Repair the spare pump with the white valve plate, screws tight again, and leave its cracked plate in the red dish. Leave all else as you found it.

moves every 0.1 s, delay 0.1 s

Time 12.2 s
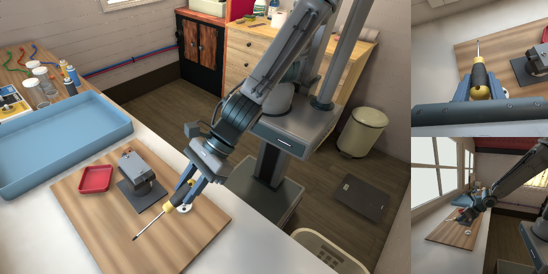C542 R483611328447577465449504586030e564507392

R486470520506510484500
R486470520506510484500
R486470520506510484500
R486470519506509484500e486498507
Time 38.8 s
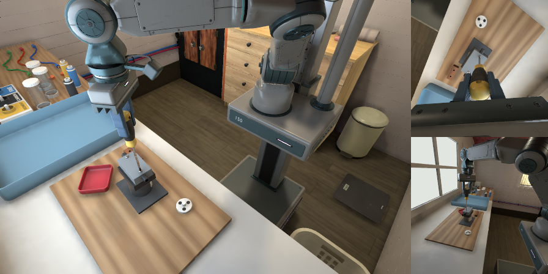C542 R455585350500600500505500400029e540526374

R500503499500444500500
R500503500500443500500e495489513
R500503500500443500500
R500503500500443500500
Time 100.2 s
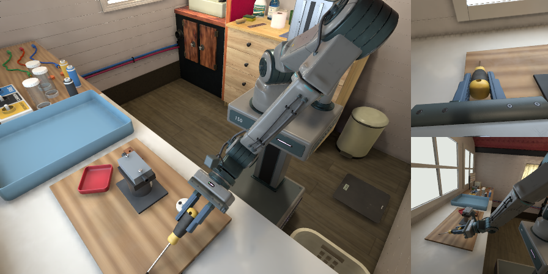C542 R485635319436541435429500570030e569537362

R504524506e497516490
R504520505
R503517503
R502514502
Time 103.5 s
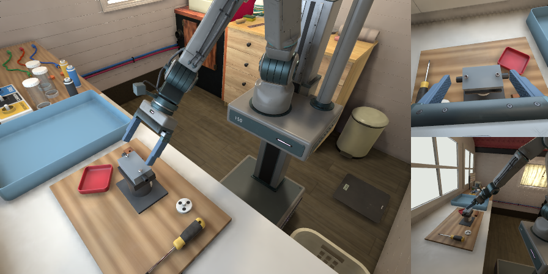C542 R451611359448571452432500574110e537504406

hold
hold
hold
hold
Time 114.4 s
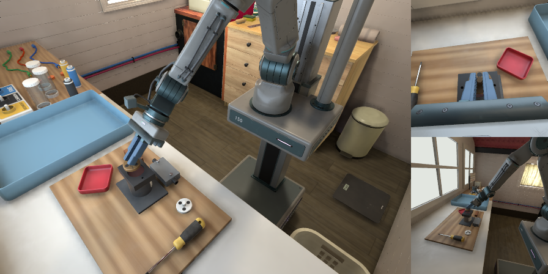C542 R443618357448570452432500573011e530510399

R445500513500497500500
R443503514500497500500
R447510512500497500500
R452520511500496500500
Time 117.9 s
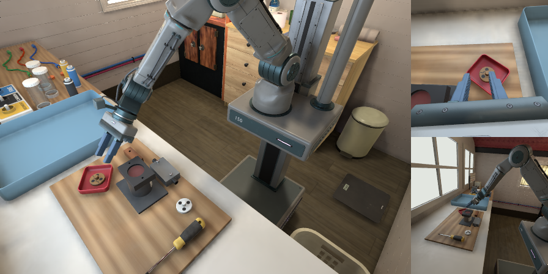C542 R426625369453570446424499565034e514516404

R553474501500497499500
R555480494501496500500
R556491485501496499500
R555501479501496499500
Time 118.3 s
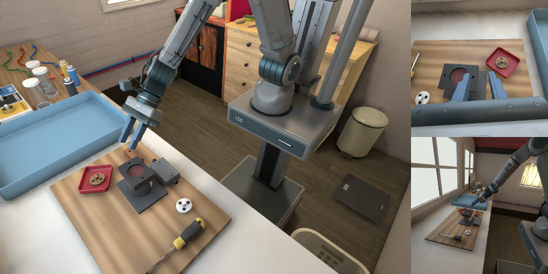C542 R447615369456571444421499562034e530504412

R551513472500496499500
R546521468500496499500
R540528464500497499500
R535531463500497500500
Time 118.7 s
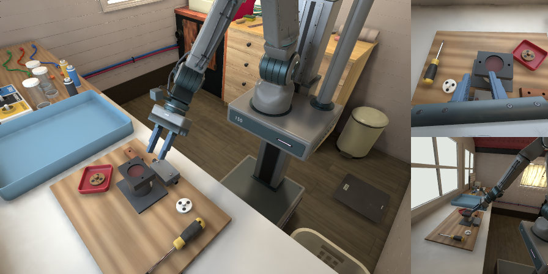C542 R467620358460571443418500558034e537505405

R531532464501497500500
R528530467
R521523475500498500500
R514515483
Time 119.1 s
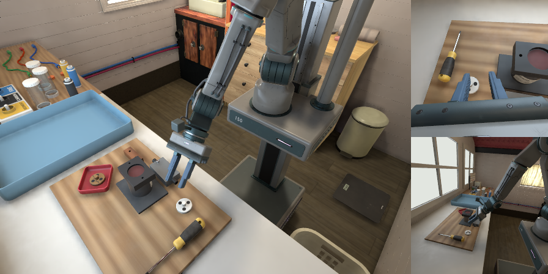C542 R480633343462572442416500555034e540512390

R506507492
hold
hold
hold
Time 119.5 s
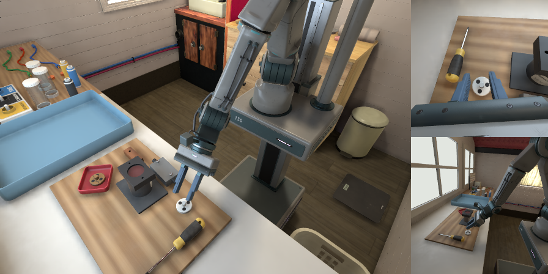C542 R482635340462572441416500554034e541514387

hold
R500507500
R499516501500500499500
R499523501
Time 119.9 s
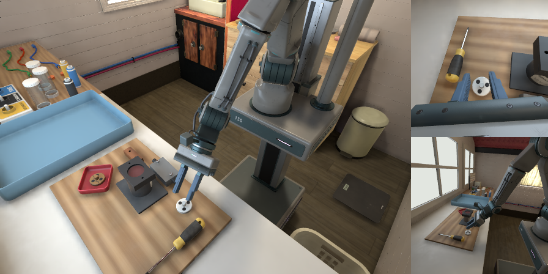C542 R482637340462571441416500554034e539516385

R499523501
R500519501
R500513500
R500506500
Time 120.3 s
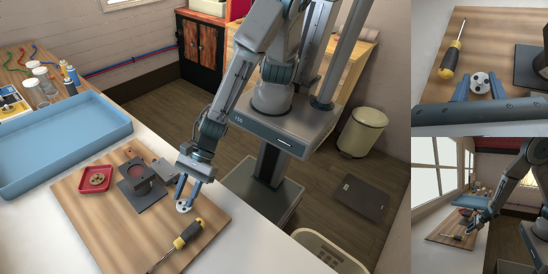C542 R482645341463572441416500554034e537522378

hold
hold
R500500500500500500497
R500500500500500500497
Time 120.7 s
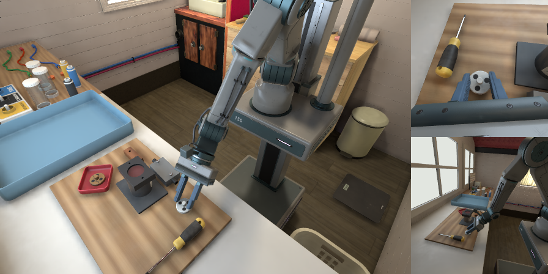C542 R482646341463572441416500554032e537522378

R500500500500500500497
R500500501500500500497
R500500501500500500497
R500500500500500500497
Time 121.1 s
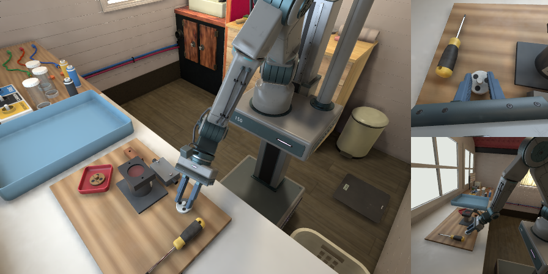C542 R482646341463572441416500554026e537522378

R500500500500500500497
R500500500500500500497
R500500500500500500497
R500500500500500500497
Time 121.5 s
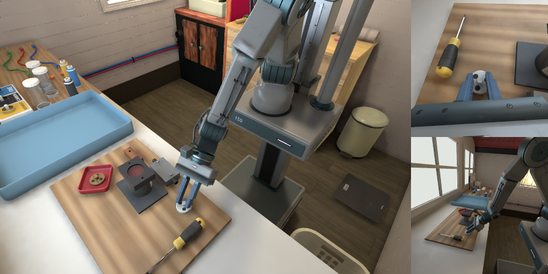C542 R482646341463572441416500554020e537522378

R500500500500500500497
R500500500500500500497
R500500500500500500497
R500500500500500500497
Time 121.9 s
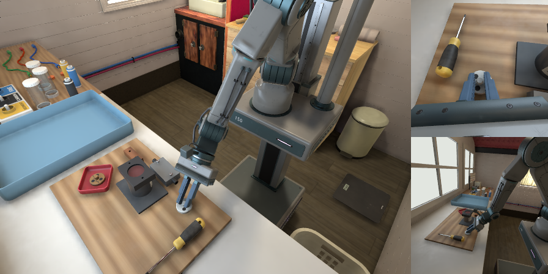C542 R482646341463572441416500554014e537522378

R500500500500500500497
R500500500500500500497
R500500500500500500497
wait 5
R498493501500501500500
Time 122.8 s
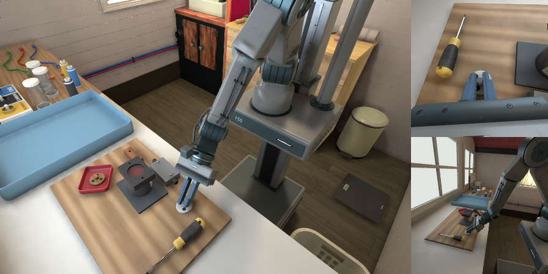C542 R482646341463572441416500554011e537522378

R495484502500502500500
R492471504500503500500
R489462506500504500500
R487454507500505500500
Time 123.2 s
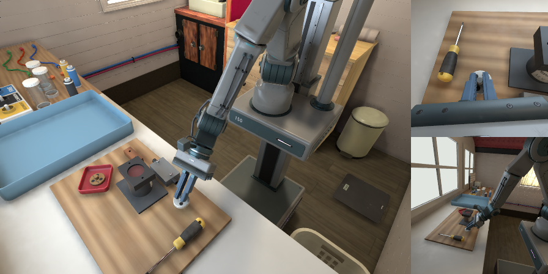C542 R479636342460572443418500557011e539515386

R484452507500506500500
R477456510500507500500
R469464514500508500500
R460479518500508500500
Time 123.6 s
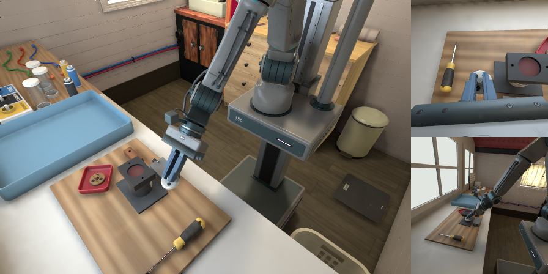C542 R470619346455572447424500565011e541505402

R455493520500507500500
R455503520500506500500
R459505518500506500500e475508502
R470503513500505500500
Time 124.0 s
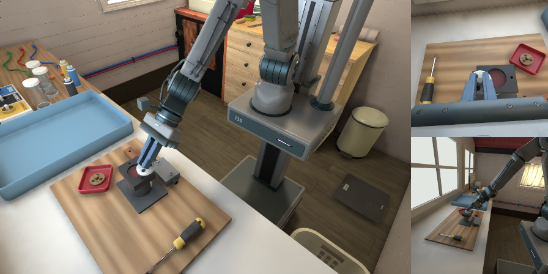C542 R453618354451572451430501572011e532507404

R480502509
R491501504
hold
hold
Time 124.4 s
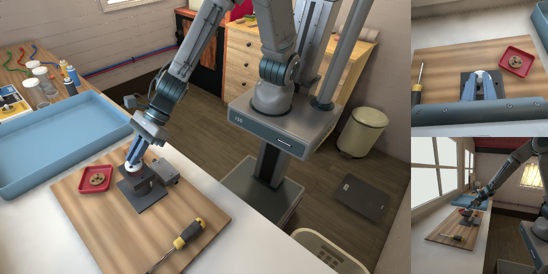C542 R447619356449572452432501573011e529508405

hold
R500500500500501500500
R500503500
R501509500
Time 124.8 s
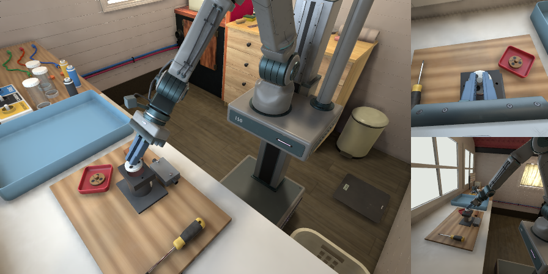C542 R447619356449572453432500574011e529508404

R501513500
R501513500
R500510500
R500508500
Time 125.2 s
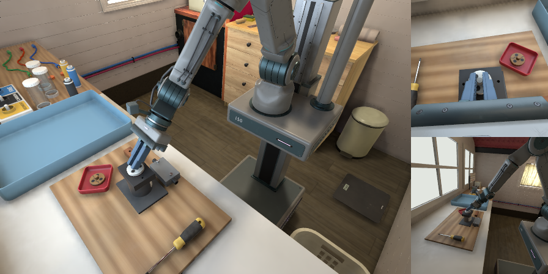C542 R448624356449572453433500574011e528511400

R500505500
hold
hold
R500502500500500500523
hold
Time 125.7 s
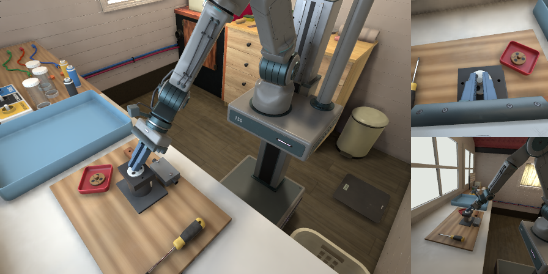C542 R448625356449572453433500574011e527511399

hold
hold
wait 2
R502492502
R506485506
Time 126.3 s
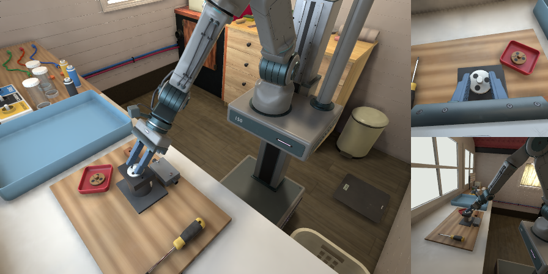C542 R448625356449572453433500574034e528511399

R514481514
R523484522
R531493528
R536504533499500501500
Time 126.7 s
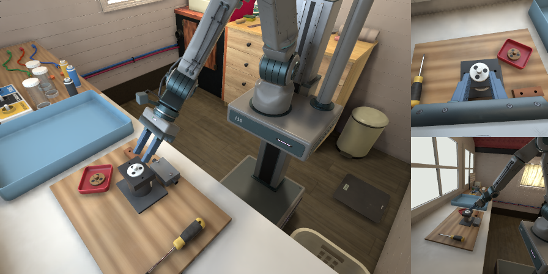C542 R456619364449572453433501574034e535504407

R537514534
R533520531500500501540
R520528519500500500540
R505534505500500500540
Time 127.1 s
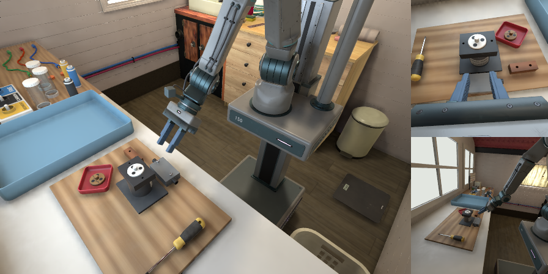C542 R469626376448570452432500574067e537505406

R495531496500501500540
R494521495500500500534
R497509497
R499503499
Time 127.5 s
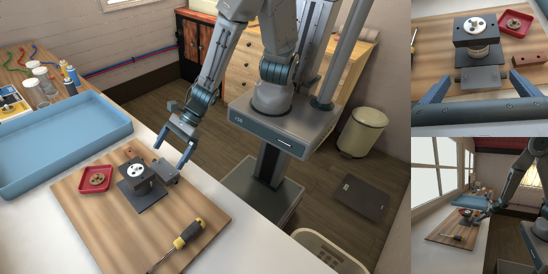C542 R467635375448571452432500574110e530512395

hold
hold
R500508500
R500516499
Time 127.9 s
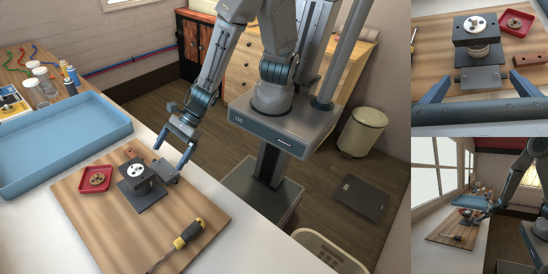C542 R467636375448570452432500574110e530513395

R500523499e485518482
R500523500
R500519501500501500500
R500513500
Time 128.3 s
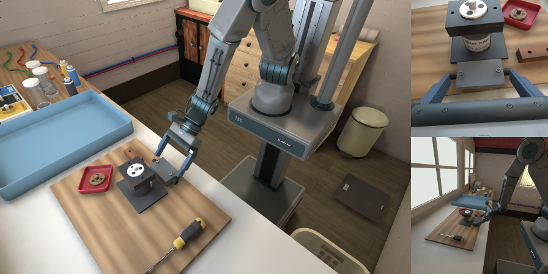C542 R467645374448571452433500574110e524520387

R500506500
hold
hold
R500500500500500500460
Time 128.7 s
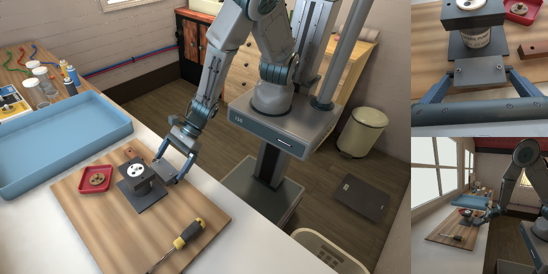C542 R467647374447571452433500574110e523522386

R500500500500500500460
R500500500500500500460
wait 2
R500500500500500500460
R500500500500500500490
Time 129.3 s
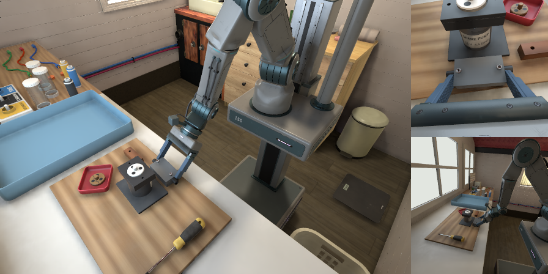C542 R467647374447571452433500574093e523522386

R500500500500500500490
R500500500500500500490
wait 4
R500493500
R500485500
R500475500
R500469500
R500460500
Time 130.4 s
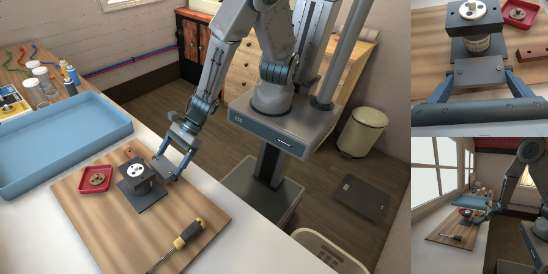C542 R467640374447571453433500574093e529514393

R500453500
R496450496
R489454489
R477468479
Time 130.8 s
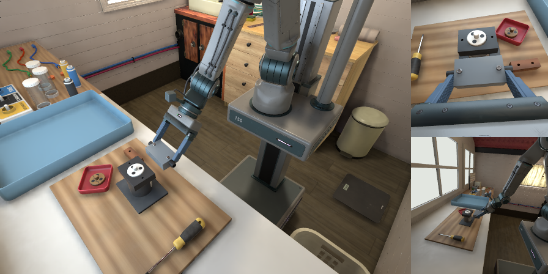C542 R466621373448571452433500574093e540502411

R468483471
R467496470
R472501474
R482505484
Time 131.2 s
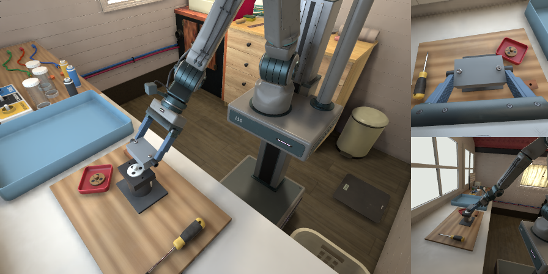C542 R455615362448571453433500574093e535504408

R491508491
R497506497
hold
hold
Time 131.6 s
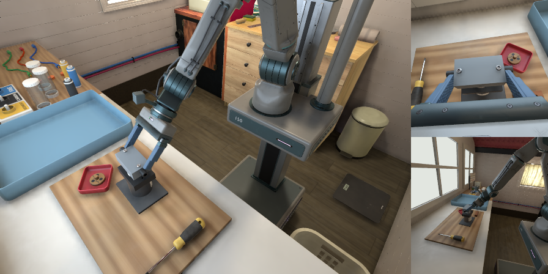C542 R451618359448571453433500574093e533506405

hold
R500503501
R500505501500499500500
R500508501
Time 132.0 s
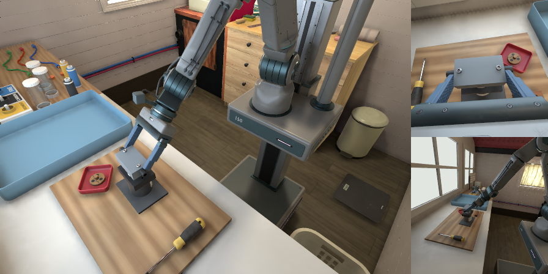C542 R451618359448571452433500574093e532507404

R500508501
R500508501
R500506500
R500505500
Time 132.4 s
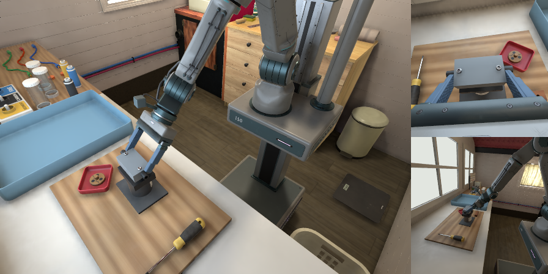C542 R451622359448571452432500574093e531508401

R501504500
R501504500
R500503499
R500503500
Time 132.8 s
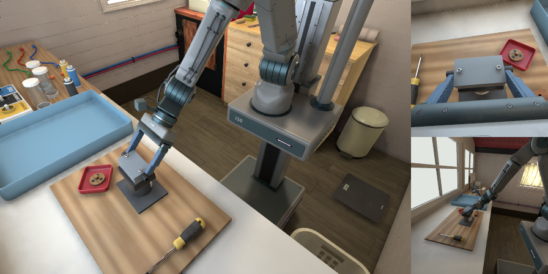C542 R451623359448571452432500574093e530509400

R500503500500501500500
hold
hold
R500502500500500500517
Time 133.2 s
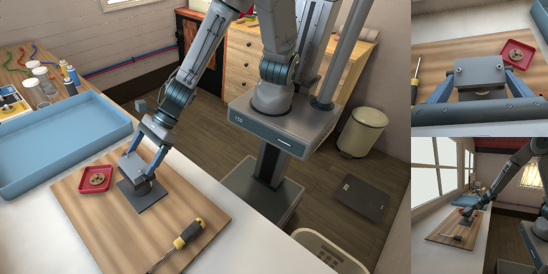C542 R451624359447570452433500574093e531510399

hold
hold
hold
hold
hold
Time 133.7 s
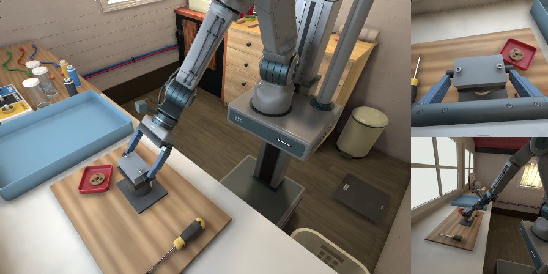C542 R451624359447570452433500574110e530510399

R503492503
R507482505
R516471505
R524467499498500502500
R534477484496499504500
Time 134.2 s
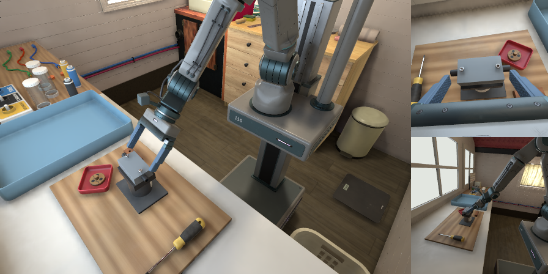C542 R455616361447570452433500574110e538503407

R540492469495499505500
R542503459495499506500
R542506458495499506500
R541510461494499507500e536515461
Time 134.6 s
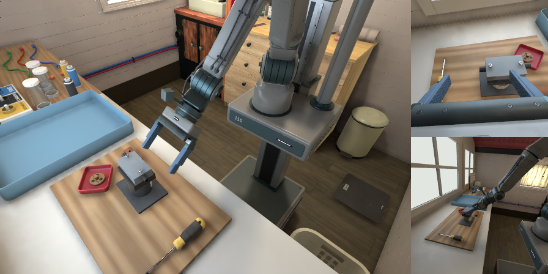C542 R471613348443562447432500573110e551504400

R539516462494500507460e543525451
R535528466494499507460e542536443
R531537470493499507460e535545442
R524543477494499506476e525550446
